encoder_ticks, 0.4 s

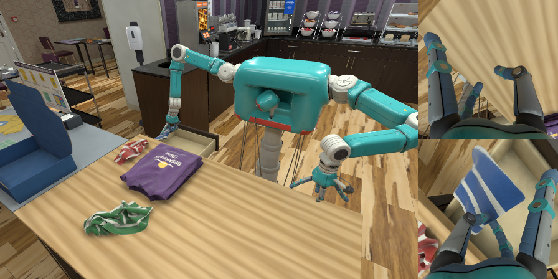R joints 28 109 -97 112 -134 29 138, 137 -657 827, 0 -30 -95, 1 95 -30, 0, tips 0 -4 122, 95 0 110, 0 9 123, -95 0 110. L joints 61 67 -65 111 -97 84 68, 422 293 959, 0 0 -100, 98 19 0, 33, tips 0 23 123, 91 0 113, 0 -23 123, -96 0 108. Torso joints 509. Base. Camera 1112 249 1590, -71 -44 -55, -51 86 -2
2364,3287,949,3325,528,2378,3617,0,0,-4,122,95,0,110,0,9,123,-95,0,110,2745,2805,1309,3314,943,3003,2821,33,0,23,123,91,0,113,0,-23,123,-96,0,108,509,0,0,2048

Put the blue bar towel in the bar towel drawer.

2394,3193,892,3372,327,2522,3851,0,0,0,120,97,0,108,0,0,118,-96,0,108,2745,2805,1310,3314,943,3003,2821,32,0,23,123,95,0,110,0,-23,123,-96,0,108,508,0,0,2048
